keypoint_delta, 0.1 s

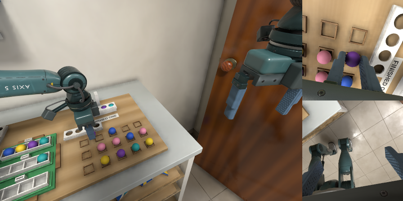R 222 193 235, 0 100 0, 99 0 12, 110. L -212 391 349, 0 100 0, -46 0 89, 26. Base. Camera 448, 0 58 81, 100 0 0

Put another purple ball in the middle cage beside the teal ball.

R499499500 L464485477502501496498501504 B500500500
